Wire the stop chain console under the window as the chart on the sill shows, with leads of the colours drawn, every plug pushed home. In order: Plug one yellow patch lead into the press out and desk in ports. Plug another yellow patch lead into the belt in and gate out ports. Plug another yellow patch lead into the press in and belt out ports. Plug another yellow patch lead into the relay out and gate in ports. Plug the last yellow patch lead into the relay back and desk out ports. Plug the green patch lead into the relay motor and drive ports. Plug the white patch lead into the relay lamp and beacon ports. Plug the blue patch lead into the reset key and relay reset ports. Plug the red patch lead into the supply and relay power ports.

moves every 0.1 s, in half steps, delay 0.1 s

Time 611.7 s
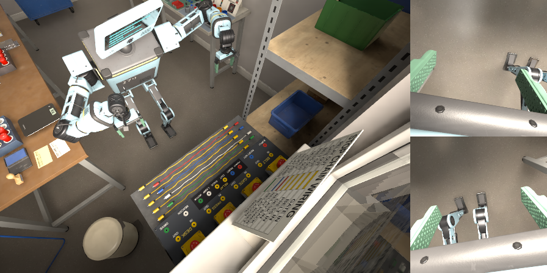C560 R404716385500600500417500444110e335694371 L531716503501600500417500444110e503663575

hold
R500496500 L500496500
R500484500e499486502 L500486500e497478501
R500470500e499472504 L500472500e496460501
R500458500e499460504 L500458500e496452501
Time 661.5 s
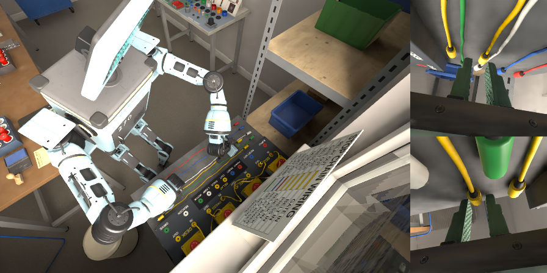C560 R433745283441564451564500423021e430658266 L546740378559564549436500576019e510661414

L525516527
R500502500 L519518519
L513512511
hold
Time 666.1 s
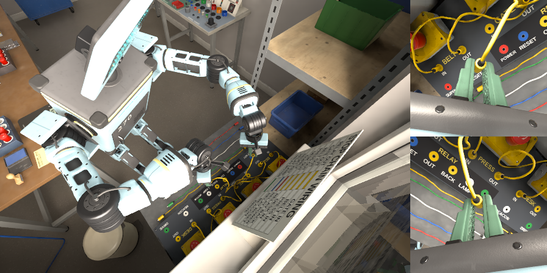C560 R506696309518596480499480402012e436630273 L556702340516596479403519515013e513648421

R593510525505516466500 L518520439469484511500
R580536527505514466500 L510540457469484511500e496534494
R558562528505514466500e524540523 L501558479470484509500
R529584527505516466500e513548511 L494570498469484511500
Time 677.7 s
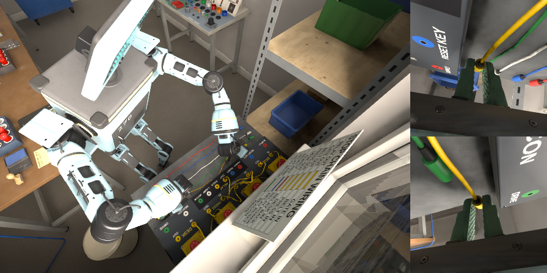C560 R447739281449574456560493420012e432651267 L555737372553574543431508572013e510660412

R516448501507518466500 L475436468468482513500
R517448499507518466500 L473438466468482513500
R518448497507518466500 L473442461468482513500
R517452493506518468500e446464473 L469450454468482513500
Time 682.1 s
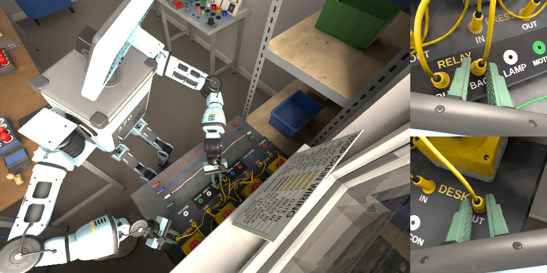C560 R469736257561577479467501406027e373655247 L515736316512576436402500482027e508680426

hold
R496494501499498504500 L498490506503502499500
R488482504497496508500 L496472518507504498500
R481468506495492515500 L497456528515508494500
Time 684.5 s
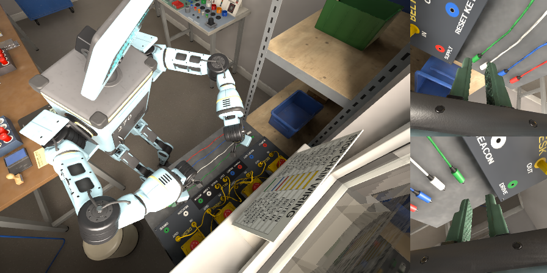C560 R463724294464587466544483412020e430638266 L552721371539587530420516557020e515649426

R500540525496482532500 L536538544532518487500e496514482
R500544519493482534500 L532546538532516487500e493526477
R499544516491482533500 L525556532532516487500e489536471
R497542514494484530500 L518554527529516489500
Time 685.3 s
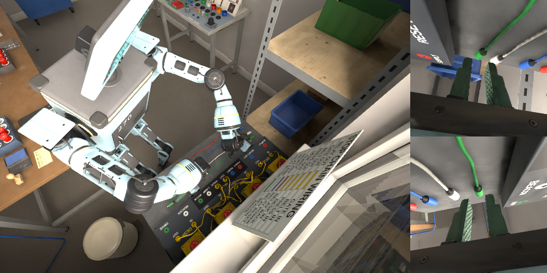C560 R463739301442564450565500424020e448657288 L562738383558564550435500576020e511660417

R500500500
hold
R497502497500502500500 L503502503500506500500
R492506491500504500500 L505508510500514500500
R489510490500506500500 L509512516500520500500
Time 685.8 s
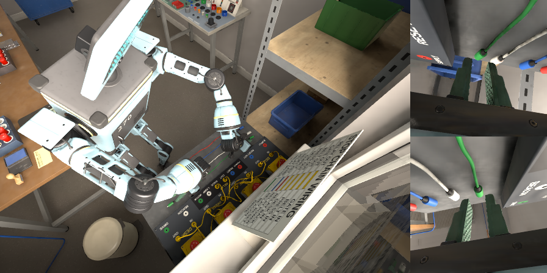C560 R463739301442565450565500424020e448657288 L562738383559564549436500577020e511660418

R489512490498508499500 L509512518500520500500e511504542
R484514486498508499500e494502492 L516514516500516500500e508512539
R477520482500504500500 L523522518
R479520480 L527520515
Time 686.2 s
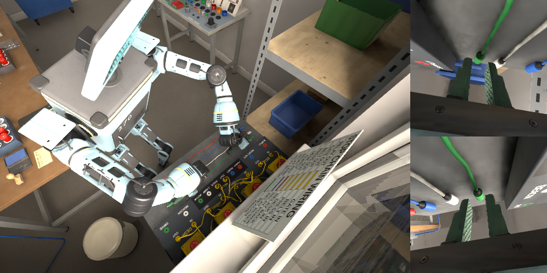C560 R460742298439564453561499421020e447658286 L564741387565564541447500585020e513661425

R483522488 L516522509
R492514493 L507512504
L501506503
hold
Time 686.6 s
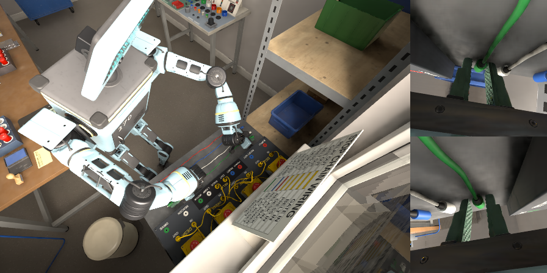C560 R456745295439564453561500420020e445660283 L568745389566564540448500585020e513664425

hold
R499504497500500500480 L501504503499500502480
hold
hold
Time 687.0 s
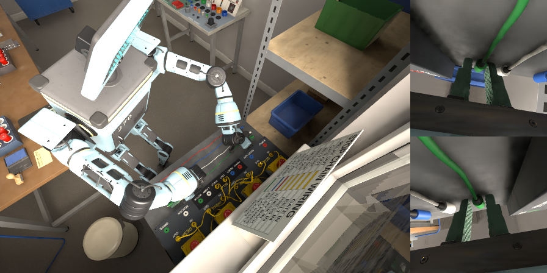C560 R456745295439564454560500420020e445660283 L568745389566564540448500586013e513664426

hold
R499504497
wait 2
R501488498501502492500 L490480492494496504500
R503470497503508484500 L479454480485490508500
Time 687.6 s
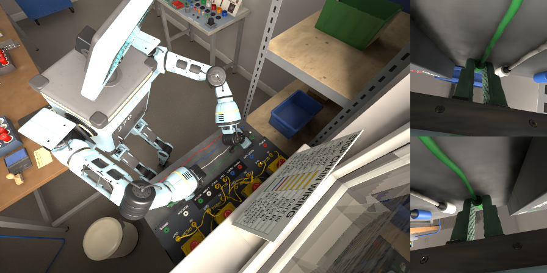C560 R456745295439564454560500420012e445660283 L568745389566564539448500586013e513664426

R509448499504512476500 L473424468476484509500
R508438501506514470500 L463414465473482512500
R508432501504516468500e463432454 L460406461472480514500e508440522
R508434501506516468500e459434459 L459406459470480515500e506444519
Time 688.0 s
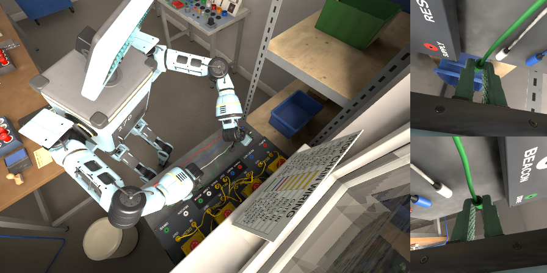C560 R458736295448575459554492416012e440650275 L563731383557574535440510579012e515655431

R511434499506516468500 L457410452470480515500e502454513
R509434497506516468500 L454418447470480513500e501464504
R509434492506516470500 L450430435470482513500e499472491
R509436486504516470500 L447442425470482515500e497480478
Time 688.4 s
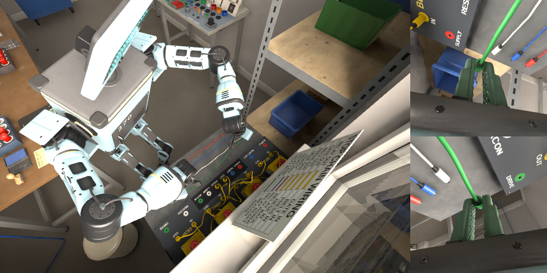C560 R460721295463587468541484410012e430637266 L553712374545586524428519566012e516645434

R509438478504516468500 L446458417470480515500
R506446468506516468500 L443474411470480513500
R504452455506516468500 L441486406470482513500
R503458446504514468500 L441490405468482513500
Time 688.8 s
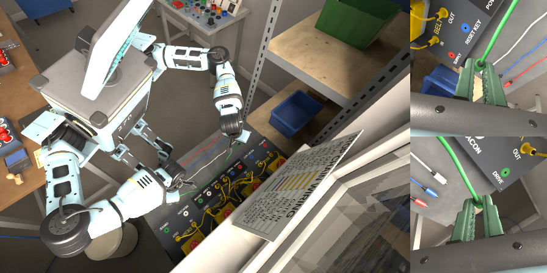C560 R461708291482595475525480405012e416629258 L541703356533594509417524550012e515643427

R501468441504514468500 L441494405468482515500e490512454
R499478439504516468500 L443492405470482513500e487508456
R498486436504516468500 L443492405470482513500e485512455
R499490434504516468500 L441492406468480513500e485516457
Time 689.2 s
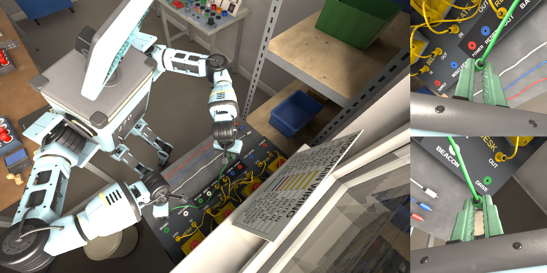C560 R461701278503598479509479403012e396629251 L529700336523597491409525533012e512645417

R499498434504516468500 L442490407468480513500e484516459
R496508435504514468500 L442492407470482515500e481518456
R494528449504514468500 L442496407470482513500e479522455
R494546468504516468500 L441496405468482513500e477522456
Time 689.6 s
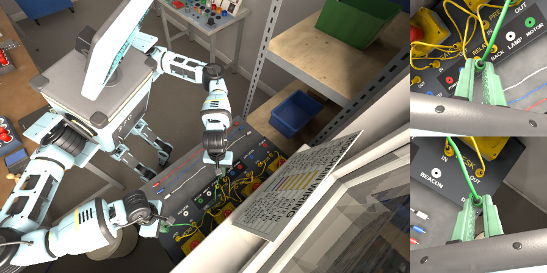C560 R461700264524595481493483402012e377635247 L516699316516595472403520514013e509649408

R491562489506516468500 L441516411468482513500e475534460
R491564503504514468500 L444532422468482513500e478542470
R489566513504514468500 L453564453470482513500e489562496
R488562517506514468500 L463590484470482513500e499578523
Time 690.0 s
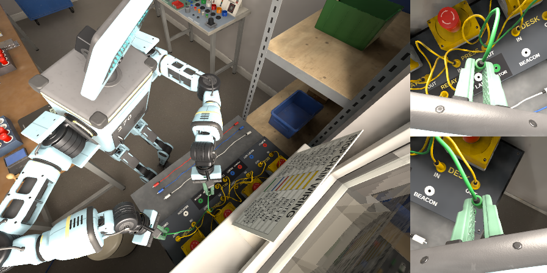C560 R459712260543588481478489403012e365643247 L504701296512588453401512496013e503655399

R487560519506512470500 L475600506471484511500e503584541
R485560518504510476500 L475600519476488509500e500584544
R486552516503506486500 L478588522487492506500e495566534
R490538511 L484566518
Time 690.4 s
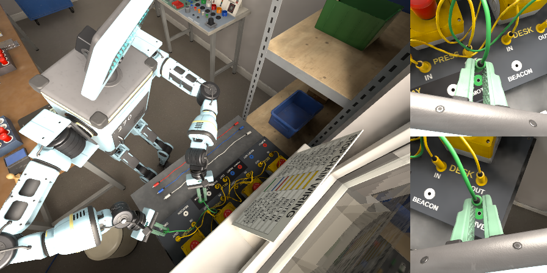C560 R456726264559578479468498405012e360650248 L497722296511578438401501483012e503672405

R496522505 L491536509500500500500
R499508502500500500500 L498514506
hold
hold
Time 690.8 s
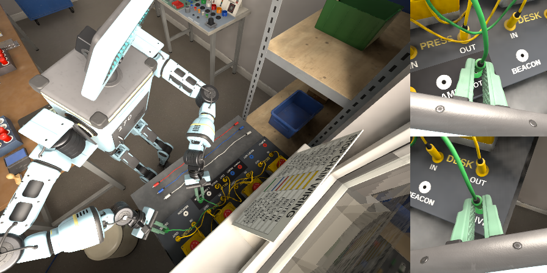C560 R455731265560577479467500406012e361651248 L495731298511577437402500482012e502678408

hold
R500506500 L498508499
R502514501 L498514499
R502516501 L498518499
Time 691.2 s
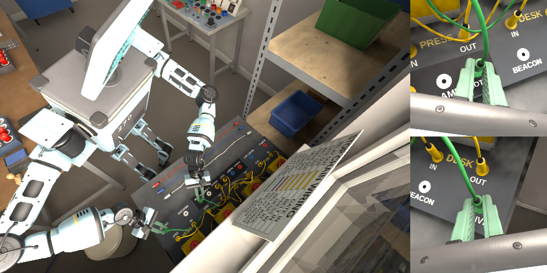C560 R455732265560577478467500406012e361652248 L494732298511577437402500482012e502679408

R500516500 L500516500
R500518500 L500518500
R500520500 L500520500
R500526500 L500526500
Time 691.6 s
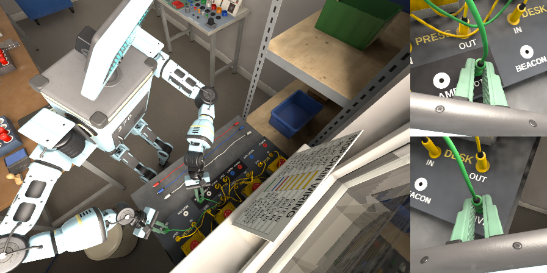C560 R455735266561577479467500406012e363653248 L494735298511577437402500482012e501681408

R498530499 L500530500
R498526499 L500528500
R498520499 L500518500
R499510497 L500508500
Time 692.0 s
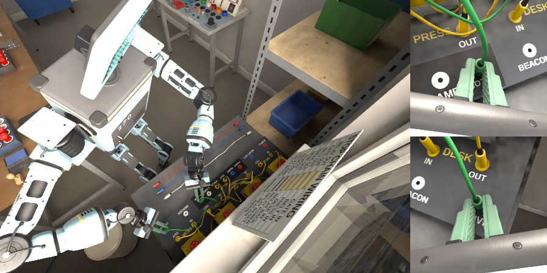C560 R455737266562575477467499406012e364654248 L494737298512575435402500482012e500682408

R501500498 L501498498
R501498498 L501496498
hold
hold
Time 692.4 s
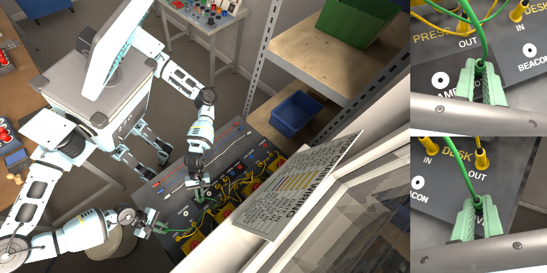C560 R455737266560577479467500406012e364654248 L494737298511577437402500482012e500682408

R501498498500500500514 L501496498498500499514
R501498498500500500512 L500496500498500499512
hold
hold
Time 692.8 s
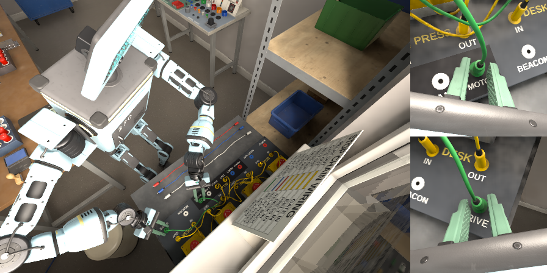C560 R455737265560577479467500406024e364653248 L494736298512576437402500482024e500682408

R495494503499500502500 L499490508503500499500
R488482504498498506500 L497470520507502498500e518472510
R482470504496494513500 L497448535514508496500e527452513
R477464507494488523500e478490503 L497436547523514493500e530436510
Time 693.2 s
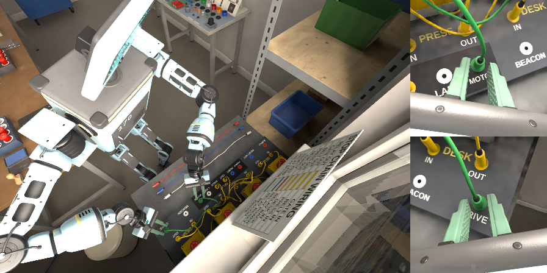C560 R454734266558578479468498405024e362653248 L494732301512578439401502483024e502679409

R476460509494484532500 L506436559529516489500e530430510
R475460511495484534500 L518448567532516487500e527432515
R478458516495484534496 L535466573533518490496
R481460525493482534500 L547482573533518490500
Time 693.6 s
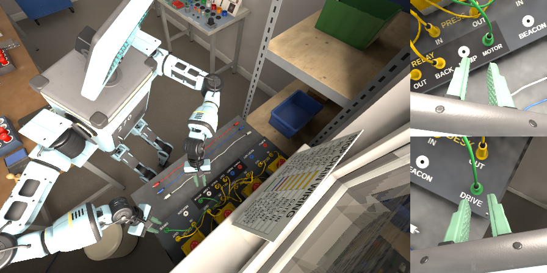C560 R448725268542589481480488403024e360650248 L496719314513588455401512496024e508666412

R489468534493482534500 L558498574535518490500
R499478540493484534500 L559502570533518490500
R508488545493484534500 L561504571534516488500
R514494547493484534500 L561504571534516488500e509470518
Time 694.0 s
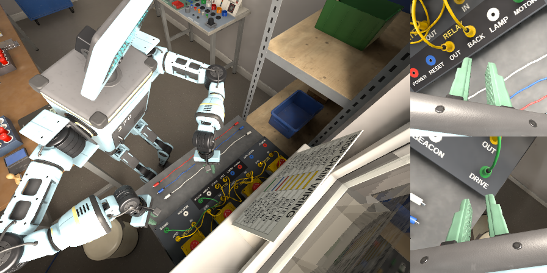C560 R447719276521596481497481402020e370646247 L508718330515596476403519513020e512658418

R516500546495484534500 L559504568532518487500e508470515
R518504546495484534500 L561504571532518487500e507474517
R520504547493484534500 L559504570533516490500
R520506547493482534500 L559502570533516490500
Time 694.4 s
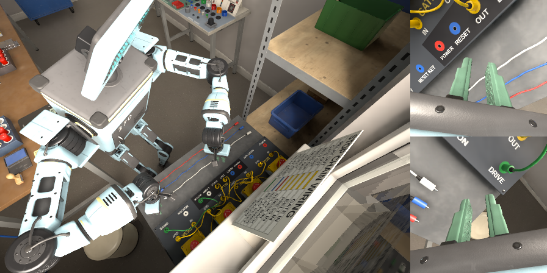C560 R450719286499598478515478404020e393642248 L521719345522597496407522530020e514652422

R520506547493482534500 L559502570532516487500
R518506546493484534500e601496546 L559504570532516487500
R519508544494484532500 L559504570532518487500
R517514544496484532500 L561502571534518488500
